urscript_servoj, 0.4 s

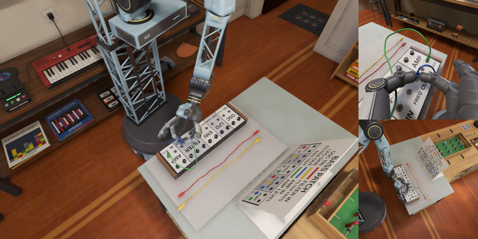R joints -4 58 -13 127 -118 44 -81, 574 -277 905, 24 -76 -61, -95 -32 3, 4, tips 0 -16 159, 30 94 177, 0 11 161, -30 94 176. Torso joints 659. Base. Camera 941 -617 1787, -42 39 -82, 74 67 -6
servoj([-0.0762, 1.0124, -0.2336, 2.2176, -2.0648, 0.7638, -1.4090])
rq_move(249)
set_thumb([0.000, -0.016, 0.159])
set_index([0.030, 0.094, 0.177])
set_middle([0.000, 0.011, 0.161])
set_ring([-0.030, 0.094, 0.176])
set_torso([0.659])
set_base([0.000, 0.000, 0.0000])

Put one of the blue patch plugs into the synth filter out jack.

servoj([-0.0758, 1.0354, -0.2292, 2.2045, -2.0672, 0.7690, -1.3973])
rq_move(255)
set_thumb([0.000, -0.007, 0.154])
set_index([0.030, 0.094, 0.176])
set_middle([0.000, -0.004, 0.151])
set_base([0.000, 0.000, -0.0001])
